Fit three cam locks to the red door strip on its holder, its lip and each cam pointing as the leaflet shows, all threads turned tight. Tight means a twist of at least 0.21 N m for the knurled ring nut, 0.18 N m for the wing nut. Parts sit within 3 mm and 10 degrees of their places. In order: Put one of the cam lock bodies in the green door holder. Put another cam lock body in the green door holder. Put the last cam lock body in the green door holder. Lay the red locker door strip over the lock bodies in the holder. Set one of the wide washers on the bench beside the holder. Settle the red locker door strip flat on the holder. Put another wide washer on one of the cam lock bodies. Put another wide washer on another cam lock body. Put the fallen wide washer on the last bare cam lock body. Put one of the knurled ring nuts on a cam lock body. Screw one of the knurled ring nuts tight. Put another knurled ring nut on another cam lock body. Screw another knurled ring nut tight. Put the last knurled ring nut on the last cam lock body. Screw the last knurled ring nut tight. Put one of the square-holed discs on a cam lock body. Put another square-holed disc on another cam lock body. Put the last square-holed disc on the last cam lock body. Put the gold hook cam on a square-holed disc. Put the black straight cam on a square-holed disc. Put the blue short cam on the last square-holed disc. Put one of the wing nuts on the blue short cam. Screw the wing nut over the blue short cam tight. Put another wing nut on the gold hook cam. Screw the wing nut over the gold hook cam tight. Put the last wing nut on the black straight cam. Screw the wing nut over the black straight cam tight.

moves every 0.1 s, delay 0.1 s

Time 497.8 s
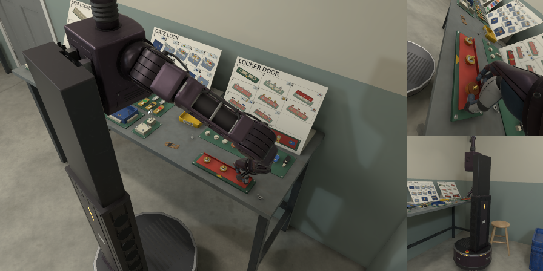C543 R535742451500600500463500593021t513516591i514563592m505536562r492533554l482532549e531642399

Rm500500501
Rr500500501l500500501
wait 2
R499499500
R499498500
R500493501
R500487503500501500500
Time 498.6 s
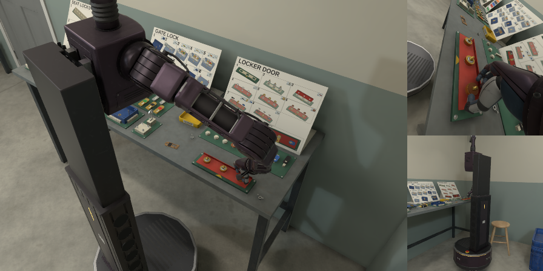C543 R535741451500600500463500593021t513516591i514563592m505536562r492533555l482532550e531641399

R501481513500505500500
R502480526500512500500
R505485542500524500500
R506492554500535500500
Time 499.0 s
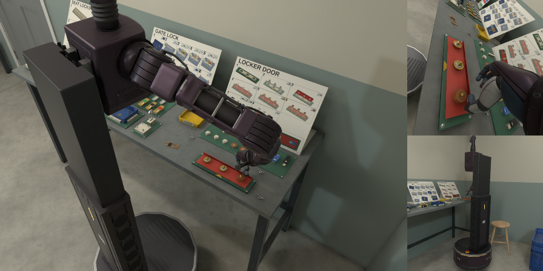C543 R536734460500600500479500598021t513516591i514563592m505536562r492533555l482532550e534636401

R507497558500541500500
R507499555500542500500
R506501551500539499500
R505504547500535499500
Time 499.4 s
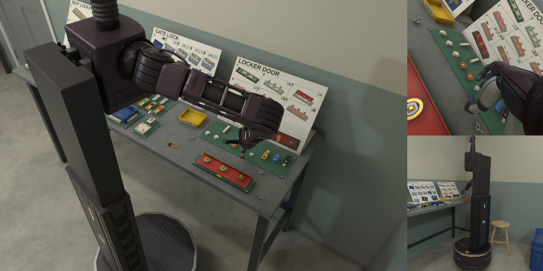C543 R540733482500600500534500594021t513516591i514563592m505536562r492533555l482532550e538636419

R503512537500527499500e494518539
R502520523500519500500
R500519511500510500500
R499513503
